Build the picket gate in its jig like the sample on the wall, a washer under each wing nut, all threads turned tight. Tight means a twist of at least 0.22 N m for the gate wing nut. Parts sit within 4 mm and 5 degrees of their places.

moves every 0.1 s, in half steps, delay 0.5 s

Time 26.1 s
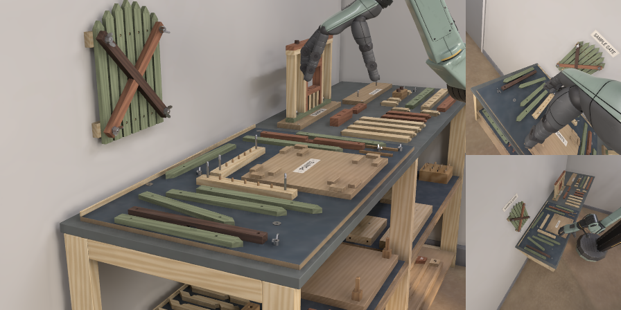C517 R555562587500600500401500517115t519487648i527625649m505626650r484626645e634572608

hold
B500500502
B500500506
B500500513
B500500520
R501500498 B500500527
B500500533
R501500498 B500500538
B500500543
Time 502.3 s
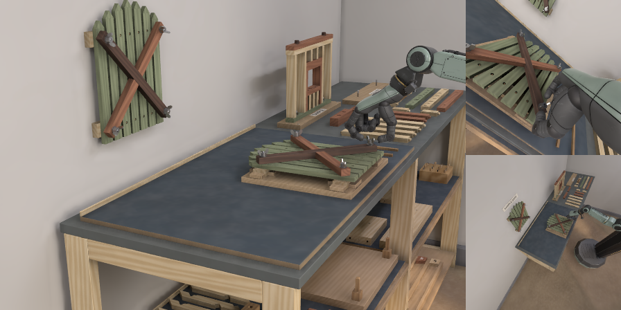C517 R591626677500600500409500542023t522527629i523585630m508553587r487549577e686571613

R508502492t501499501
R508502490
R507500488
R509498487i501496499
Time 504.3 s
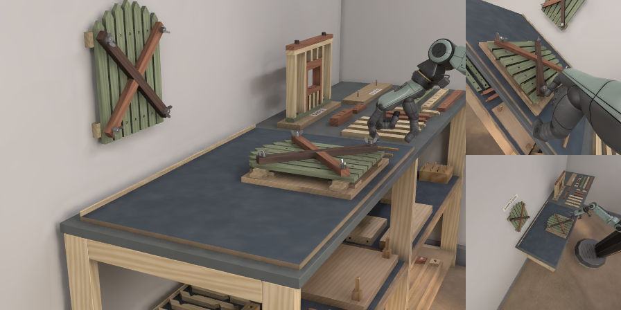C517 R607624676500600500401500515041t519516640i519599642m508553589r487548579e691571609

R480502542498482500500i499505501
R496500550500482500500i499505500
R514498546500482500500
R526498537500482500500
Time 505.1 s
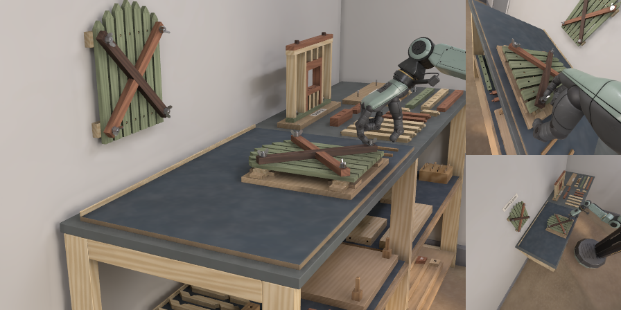C517 R597624679500600500401500485040t519516640i520598642m508553589r487548579e681569622

R500500469500482500500i500495499
R484502467500480500500i500497499
R468502477500480498500
R459502492500480498500
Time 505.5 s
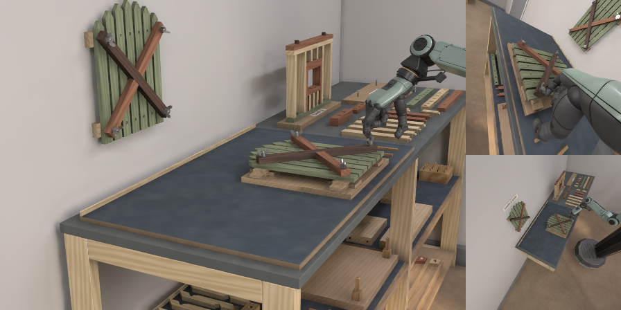C517 R604624684499600500404499471041t519516641i519601642m508553589r487548579e680569626

R458502513500480498500i499503501
R462502528500480500500i499504501
R475500541500482500500i499505501
R489498548502484500500
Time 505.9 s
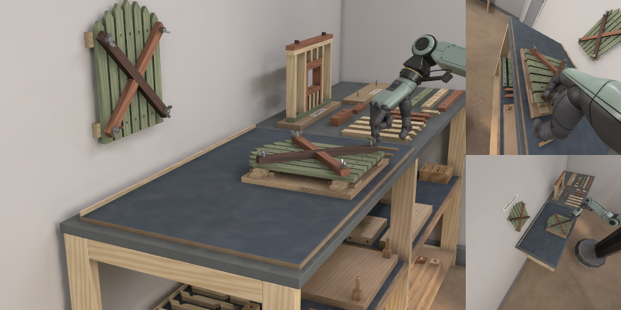C517 R605624679499600500409499459038t519516640i520593641m508553589r487548579e680569625

R507498546500482500500
R524498537500482500500
R532500521500482500500
R534500504502482500500i500496499
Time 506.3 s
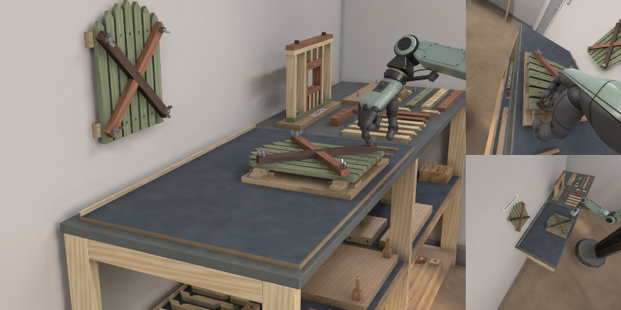C517 R597624679500600499417500445039t519516640i520595642m508553589r487548579e672566633

R529500484502482500500i501495499
R517500471500482500500
R499502463500480500500i500497500
R481502466500480498500
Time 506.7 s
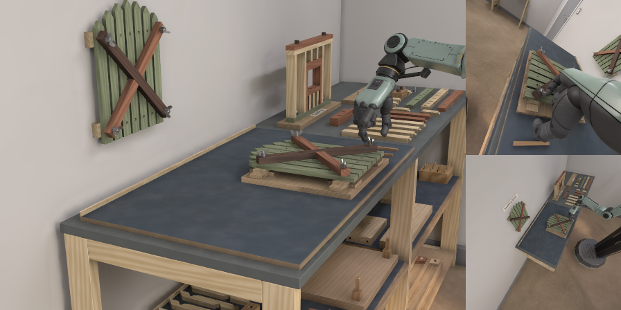C517 R597624688500600499425500433041t519516640i519601642m508553589r487548579e667562643

R467502475500480498500i500501501
R456502490500480500500i500503501
R454502507500480500500i500504501
R458500523500482500500i499505500
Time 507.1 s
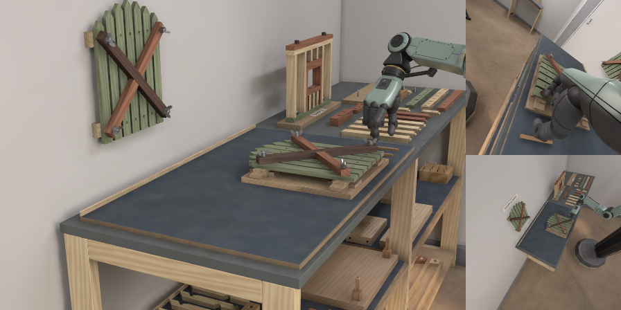C517 R603624687499600500435500424039t519516640i520595641m508553589r487548579e668562642

R470498538500482500500
R486498545500482500500
R504498542500484502500
R519498534502482501500i499497500
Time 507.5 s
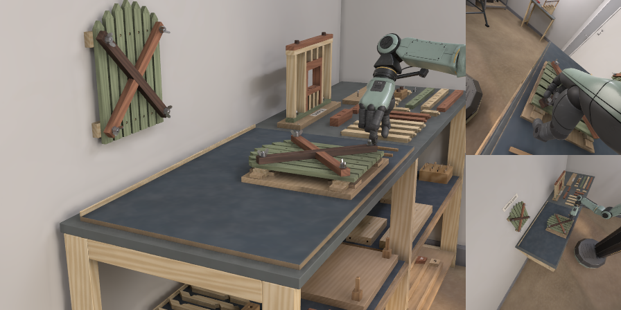C517 R597625681500600500447500415038t519516640i520593642m508553589r487548579e663560644

R531498517502482500500i500495500
R533500502500484500500
R522500497500490500500i500495500
Ri500497500
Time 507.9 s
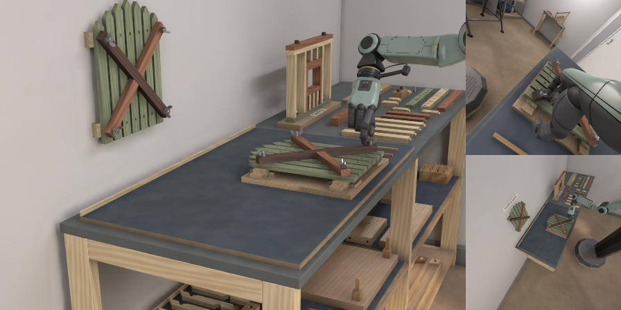C517 R591625686500600499459500409041t519516640i520600642m508553589r487548579e653552654

hold
R500502498
Rt500501497i500500497
R498494500t502505491i502497491
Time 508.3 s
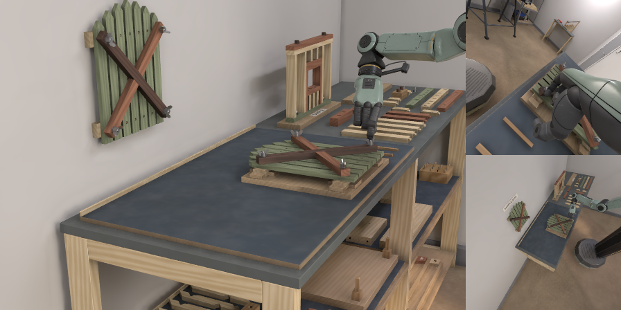C517 R596624692499600500473500404040t519516640i519597642m508553589r487548579e652549657

R494484501t502508489i502494489
R494482501t502510491i502492492
R498486499500498500500t501510496i501491497
R496492493500496500500t501508499i501490500
R494496485500494500500i502489500
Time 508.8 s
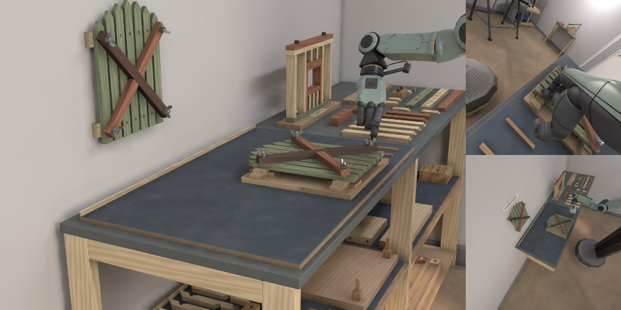C517 R597624692500600500474499403037t519517639i520594640m508553589r487548579e653550657

R493500481500492498500t501503500i501495500
R493502479500492500500t500505500i500495500
R491502480500492500500t500505500i500499500
R493502479500492500500t500500498i501494498m500500499r500500499
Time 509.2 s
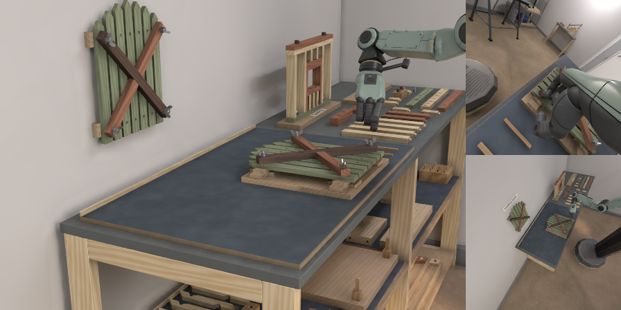C517 R596621692500600500475500403021t522529629i522584631m508553589r487548579e652550657

R491500482500492500500t500498500i500499500m499500500r500500501
R493502481500492500500t500501500
R491504482500492500500t500503501m500500501r500500501
R493504481500494500500t500504500
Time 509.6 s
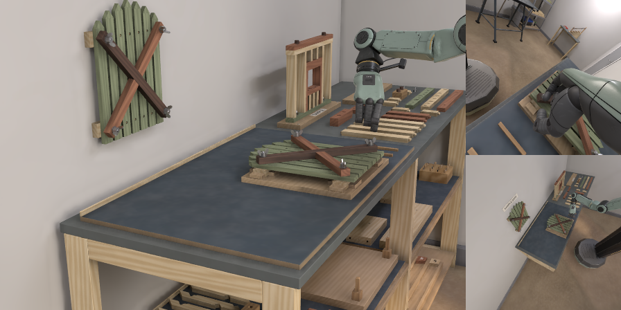C517 R595621687500600500481500402011t522534629i523576631m508553589r487548579e651550655

R493504479500494500500t500505497i501494497m500500499r500500498
R493504479500492500500t500501500i500500499m500499500r500500499
R493506479500492500500t500501499i500498499
R493506481500492500500t500499501i499503501m500500501r500500501
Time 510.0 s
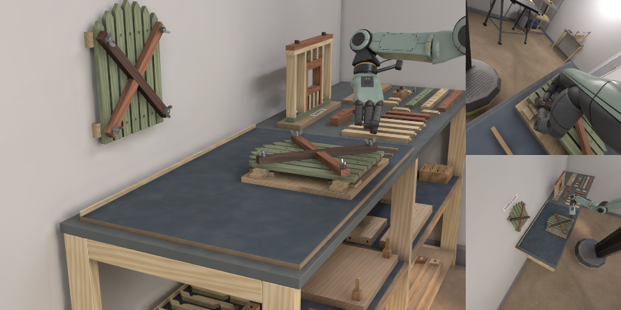C517 R593622683500600500487500401009t522535629i524574631m508553589r487548580e650551653

R495502489
R499502496i500502501
R500516500
R500528500498506500500
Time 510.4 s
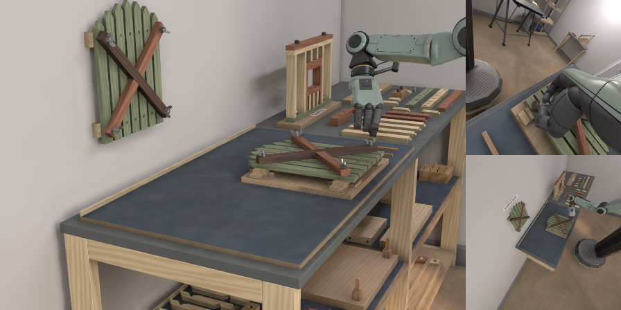C517 R591622679500600500493500400003t522539628i524572629m508552589r487548579e649551651

R500522502500538500500
R501510504500574500500
R502502501500592502500
R504498501500596502500
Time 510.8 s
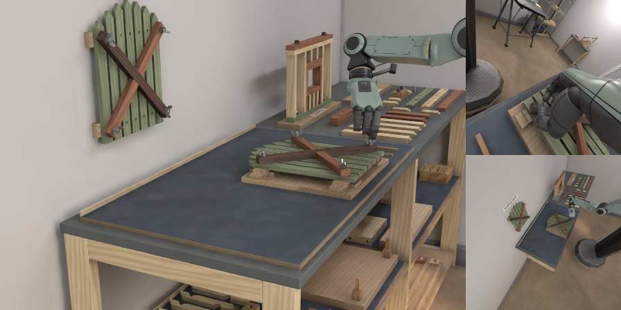C517 R590624677500600500495500400005t522539628i524574630m508552590r487548580e648552649

R504498501500594502500
R502500501500590502500
R502500501500586500500
R502498500502580500500
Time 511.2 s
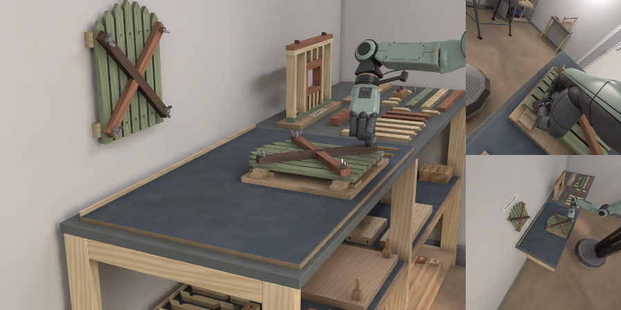C517 R590628677501600500459500409005t522539628i524574630m508552590r487548580e654555647

R502498500502572501500i499499500
R502498500502568501500t501501501
R502498500502564501500
R502498500502558501500
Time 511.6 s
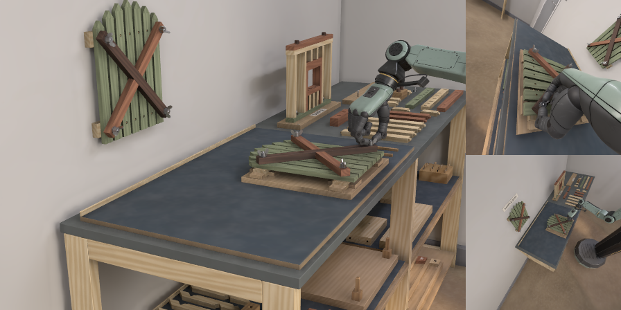C517 R591628678500600499410500456006t522538628i524574631m508552590r487548580e670566633

R502500500500554502500t501501500
R500500500500552502500i500499499
R502500500502552500500
R502498500502552500500t501501499
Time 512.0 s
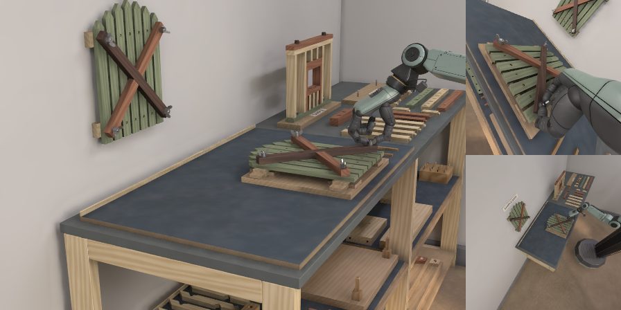C517 R591628678501600499400501502006t522538629i524574631m508552590r487548580e680570620

R501500498500552500500
R500498498500550500500
R500498500502552500500
R500498500502554500500
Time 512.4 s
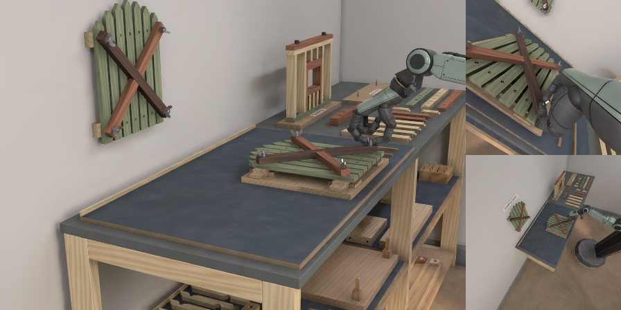C517 R592628678500600499412500548005t522539629i524574631m508552590r487548580e686571613

R500498498500554500500i500499499
R500498498500556500500
R500498498500560500500
R500498498500566500500t500501499
